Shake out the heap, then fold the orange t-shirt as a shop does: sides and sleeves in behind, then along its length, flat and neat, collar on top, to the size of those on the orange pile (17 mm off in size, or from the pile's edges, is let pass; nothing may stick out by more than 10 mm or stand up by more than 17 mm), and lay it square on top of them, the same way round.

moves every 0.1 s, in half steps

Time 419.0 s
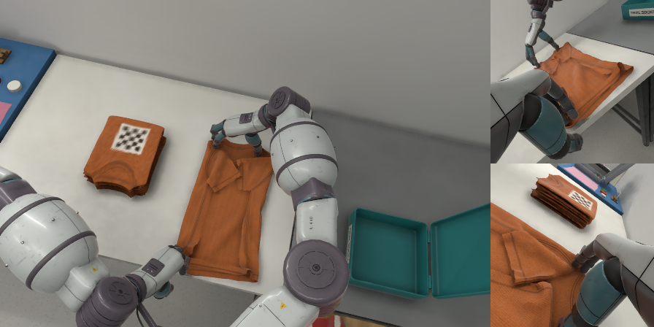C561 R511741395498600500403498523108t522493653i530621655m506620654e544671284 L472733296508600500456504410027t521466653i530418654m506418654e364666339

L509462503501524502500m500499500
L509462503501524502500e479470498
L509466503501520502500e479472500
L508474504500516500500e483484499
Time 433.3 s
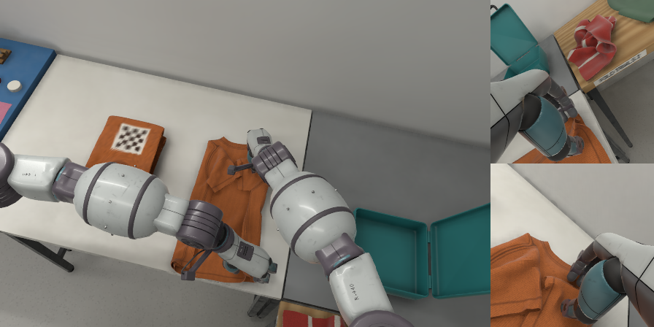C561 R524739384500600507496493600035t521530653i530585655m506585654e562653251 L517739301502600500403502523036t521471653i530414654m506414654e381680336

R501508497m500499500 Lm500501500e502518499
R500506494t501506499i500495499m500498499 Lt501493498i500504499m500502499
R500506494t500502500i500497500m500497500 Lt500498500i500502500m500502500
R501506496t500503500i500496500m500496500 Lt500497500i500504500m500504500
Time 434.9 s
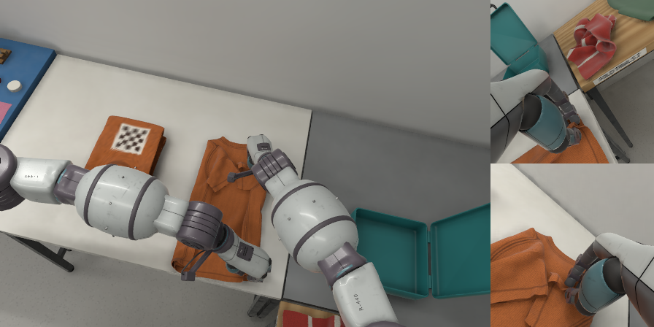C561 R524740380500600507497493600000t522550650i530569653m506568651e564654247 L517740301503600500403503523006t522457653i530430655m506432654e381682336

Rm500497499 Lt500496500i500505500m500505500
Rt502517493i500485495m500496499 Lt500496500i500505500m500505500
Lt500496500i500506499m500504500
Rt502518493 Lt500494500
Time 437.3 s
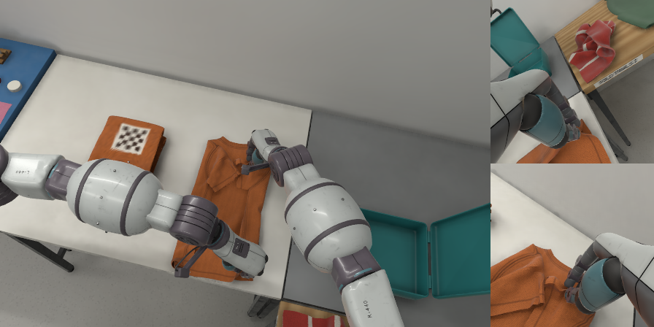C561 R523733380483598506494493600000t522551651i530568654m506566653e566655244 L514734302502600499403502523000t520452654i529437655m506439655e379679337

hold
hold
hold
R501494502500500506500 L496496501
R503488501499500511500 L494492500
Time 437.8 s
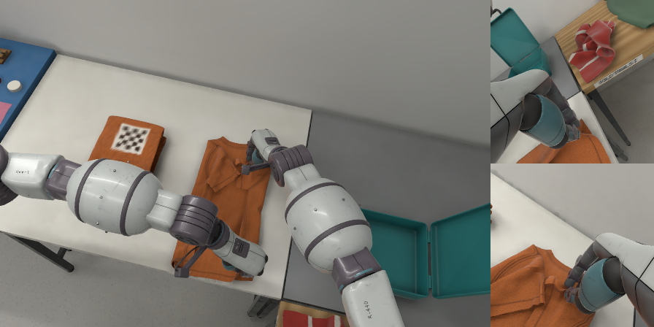C561 R523732380481598506494493600000t522551651i530568654m506566653e566656244 L514734302502600499403502523000t520453654i527437655m506439655e378679337

R504486501498498513500 L492490500
R504484501498498515500 L490488501
R505482503499498517500 L490486501
R503480501499498517500 L490486501
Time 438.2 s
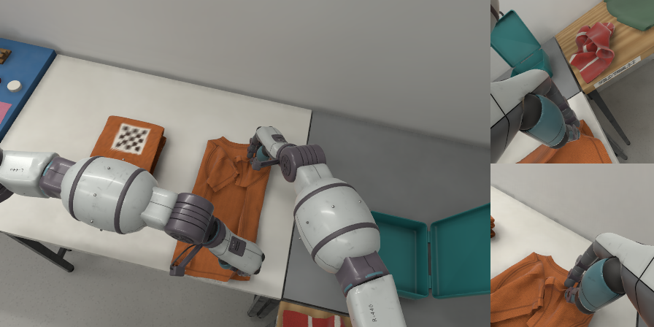C561 R523729380472596504494494600000t522551651i530568654m506566653e567658242 L512731302502600499403502523000t520453654i527437655m506439655e376678338

R504480501497498518500 L488486502
R503480501499498517500 L488488502
R503484501498498515500 L490490501
R503486501500498513500 L492492500e494488502
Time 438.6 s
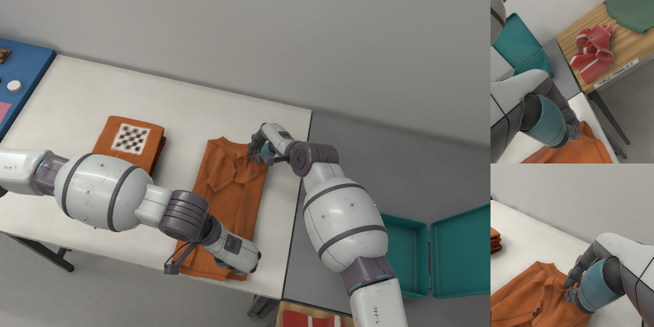C561 R523725380460592503493494600000t522550651i530568654m506566653e567661242 L510728302502600499403502523000t520453654i527437655m506439655e374676338

R503492501500500508500
L498498501
hold
hold
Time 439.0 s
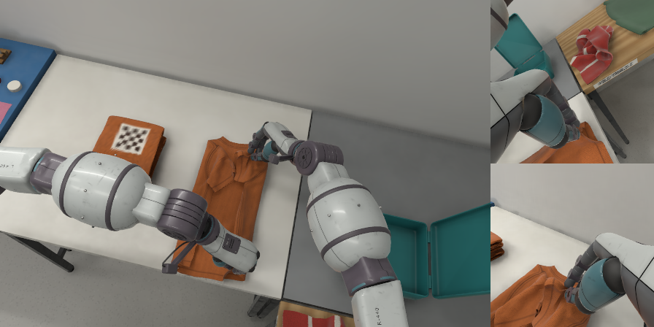C561 R523723380456590503493494600000t522550651i530568654m506566653e568662241 L509727302502600499403502523000t520453654i527437655m506439655e373675339

hold
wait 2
R503496501499500503500 L500498500
R503492501500500506500 L496498501
R502490499499500509500 L494496502
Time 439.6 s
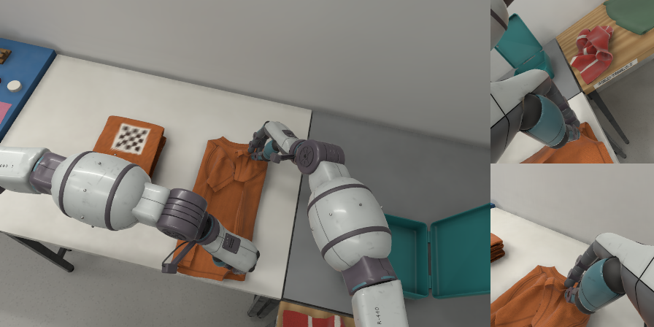C561 R523722381454589502493494600000t522550651i530568654m506566653e568663242 L509727302502600499403502523000t520453654i527437655m506439655e373675339

R504488499499500511500 L494496500
R506486500499500511500 L494494500
R506488500499500511500 L494496502
R504490499499500511500 L494496502
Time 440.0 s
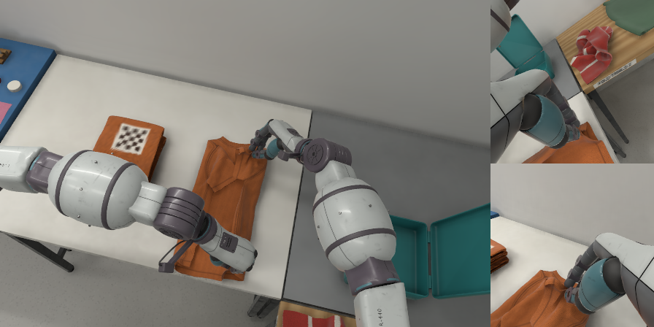C561 R524719380447585501493494600000t522550651i530568654m506566653e568664241 L507726302502600499403502523000t520453654i527437655m506439655e372675339

R504492499499500509500 L494496502
hold
hold
hold
hold
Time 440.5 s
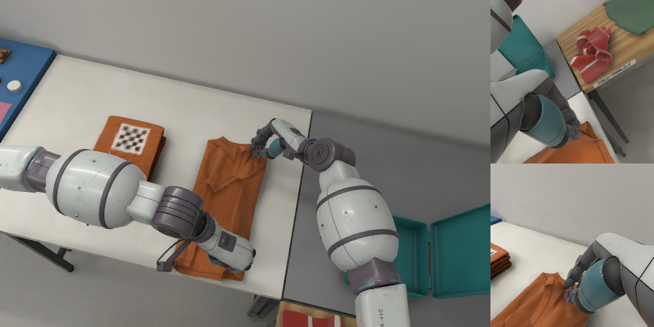C561 R524718380444583501494495600000t522550651i530568654m506566653e568665241 L507726303502600499403502523000t520453654i527437655m506439655e371674339

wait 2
R492502502499498498500 L492502500
R482506503501496496500 L486504502501500502500
R475508506500494494500 L480506504
R470510505500494494500 L478506503501500504500
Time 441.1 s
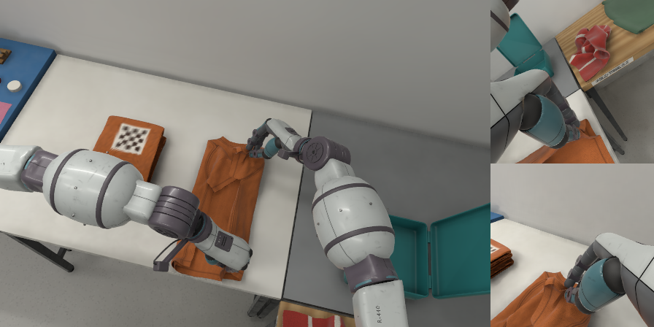C561 R521719381446584499491495599000t522550651i530568654m506566653e567664243 L504726303501600500403501523000t520453654i527437655m506439655e369675339

R470512505502494493500 L476506503501500504500
R472512504502494493500 L476506503501500504500
R474512504501494491500 L478510505502500506500e484492501
R474512504501494491500 L480510504e492490500
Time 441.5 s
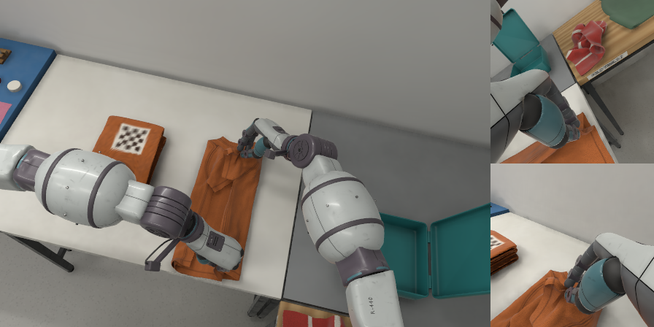C561 R515722382451587498486494599000t522550651i530568654m506566653e566663246 L499728304498600501403498523000t520453654i527437655m506439655e366674340

R476514503501494491500 L482510502501500504500
R482518502503494491500 L484512501499500504500
R482514503503494491500 L486512502500500506500
R483520499503494489500 L486516502
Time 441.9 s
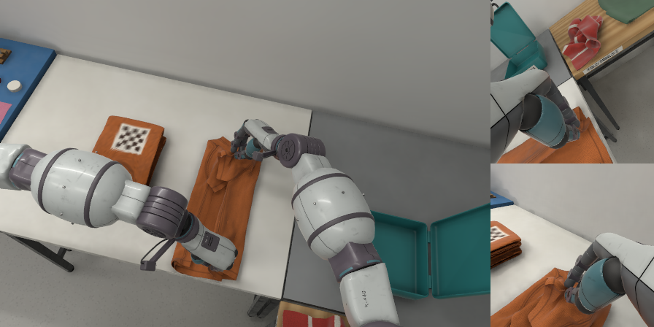C561 R511726382457590498481494598000t522550651i530568654m506566653e565662249 L495731304494600501403494523000t520453654i527437655m506439655e364674340

R483520499502496487500 L488516502501500504500
R484520501504496486500 L488516502501500504500
R484520501505496488500 L488516502501500504500
R487518500503496489500 L490516501501500504500
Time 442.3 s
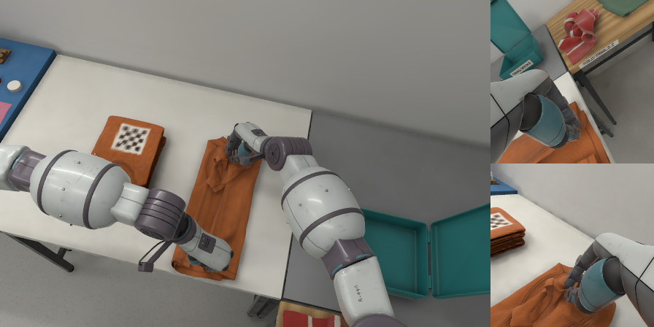C561 R508731382466594499477493597000t522550651i530568654m506566653e564660251 L492734305492600502403492522000t520453654i527437655m506439655e362675340

R490514501501496489500 L492512500501500504500
R491512499501496491500 L494508500
L496504499501500502500
R500502500
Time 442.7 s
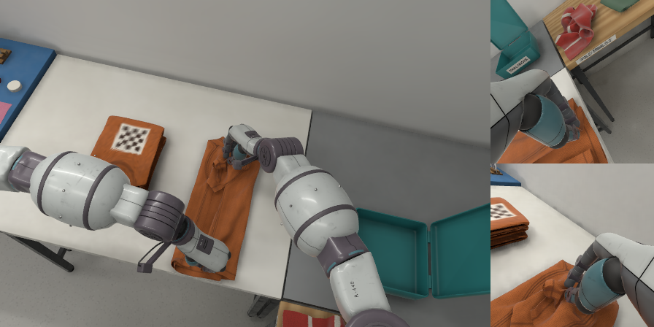C561 R506733382472596499474494596000t522551651i530568654m506566653e563659252 L490736305490599502403490522000t520453654i527437655m506439655e362675340

hold
R500502500
hold
hold
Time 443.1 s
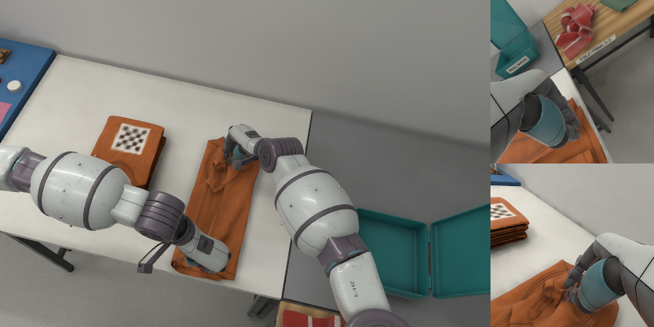C561 R506733382472596499474494596000t522551651i530568654m506566653e563659252 L490736305490599502403489522000t520453654i527437655m506439655e362675340

hold
R501504502501504496500 L500504500501500502500
R499508503502506493500 L498506501502500506500
R497508505503508491500 L498508501502500508500
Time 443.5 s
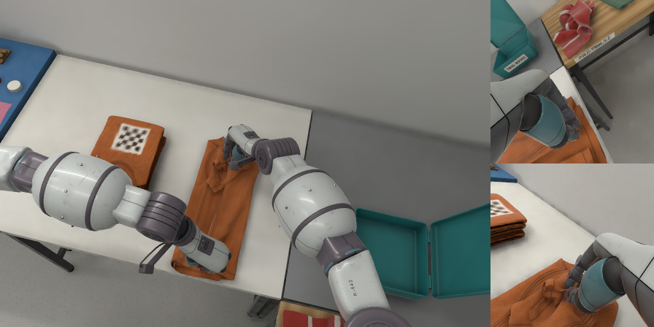C561 R506734383475597501477494597000t522551651i530568654m506566653e563657253 L490737305487599503403487522000t520453654i527437655m506439655e363674340

R499510504503510489500 L498508501502500508500
R497508505503508489500 L496508501502500506500
R497506505502506493500 L496506501501500504500
R498502507t502515495i499488495m500497499 L496502501
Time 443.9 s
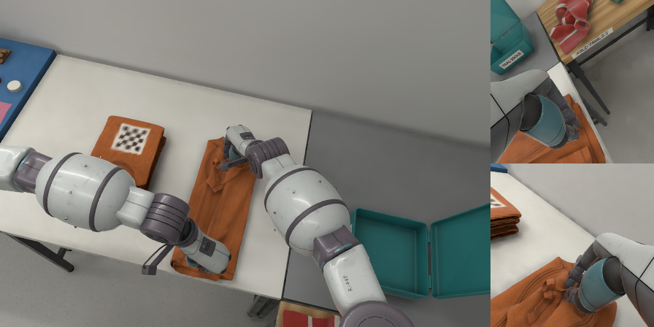C561 R506736384481598503482493598000t522551651i530568654m506566653e561653254 L489739305483599504404483522000t520453654i527437655m506439655e365673340

R500502506499500498500t500503500i500496499m500502501 L498500501e496492499
R500500506t500493502i500504500m500507502e498504507 L498500501t504479493i502513495m500504497
R499498509t500494501i500502500m500506501 L496500501t503488497i502504499m500500499
R499502509t500490501i500506500m500508501 L496500501t502499499i502496499m500493499
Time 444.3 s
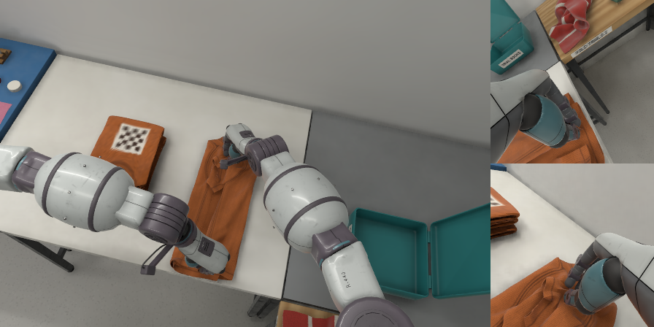C561 R506736386482598503482494598006t521545653i530571654m506572654e560653256 L489739305483598504404483522000t520452654i529435656m506437655e364673340

R497496509t500497500i500502500m500502500 L496498501t501497499i501499499m500497499
R498498507t500496500i500504500m500503500 L496498501t501501500i501495499m500494500
R500498506t500499500i500502500m500501500 L496498501t501501500i500497499
R499498504t500495500i500505500m500505500 L496498501t501505500i500494498m500494500
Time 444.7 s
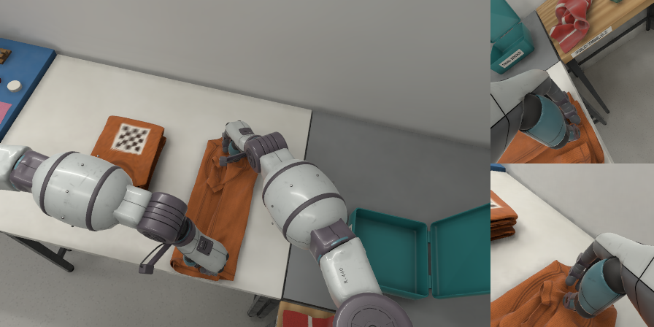C561 R506736387482598503482494598014t521541653i530575654m506575654e559653257 L488738306483598504404483522001t521452653i530430654m506431655e363673340

R499498503t500498500i500502500m500502500 L494498502t501502500i500498500m500499500
R500494500t500495500i500504500m500504500 L492494502499498498500t500504500i500497501m500496500
R500488500t500498500i500502500m500501500 L492490500499496498500t500503500i500498501
R502480499t500495500i500505500m500505500 L490484501499494496500t500506500i500495500m500494500
